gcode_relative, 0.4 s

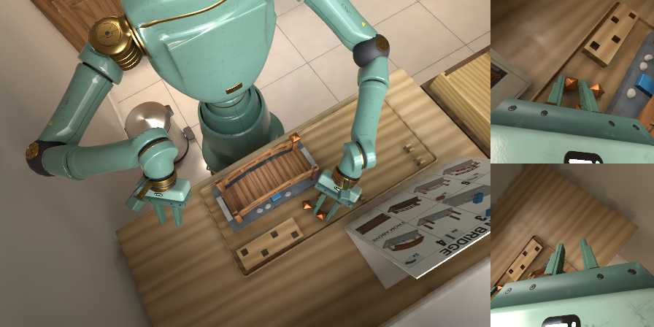R 498 -320 205, 45 -33 -83, -60 -80 -1, 30. L 636 46 29, 33 -60 -73, -87 -49 0, 28. Base. Camera 715 -136 923, -34 6 -94, 45 89 -11

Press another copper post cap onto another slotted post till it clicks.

T2 G91 G1 X0.2 Y0.1 Z-0.1 A0.0 B0.0 C0.0 S0.2
